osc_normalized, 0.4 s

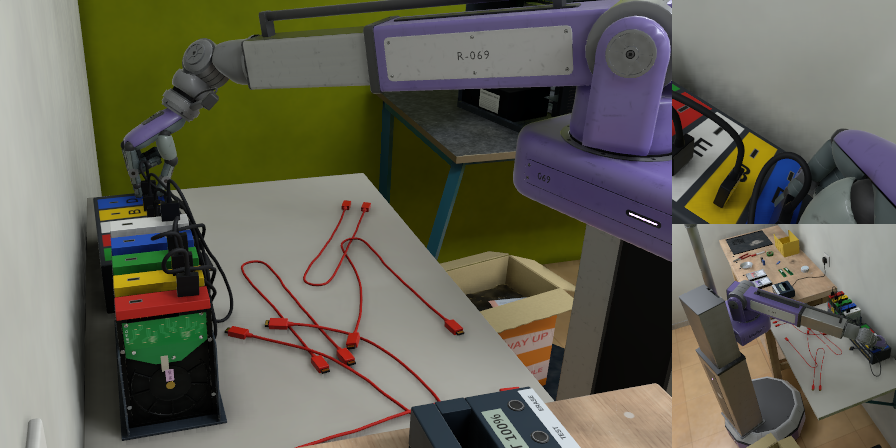R 481 -577 96, 9 18 -98, 96 -27 4, 0, tips 15 33 122, 15 65 123, 7 32 70, -8 29 64, -17 31 56. Base. Camera 911 569 604, -52 -74 -43, -82 57 2

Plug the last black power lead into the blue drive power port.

[-0.008, 0.004, -0.012, -0.006, 0.006, 0.016, 1.00, 0.000, 0.000, 0.000, 0.000, 0.000, 0.000, 0.000, 0.000, 0.000, 0.000, 0.000, 0.000, 0.000, 0.000, 0.000, 0.000, 0.000, 0.000]
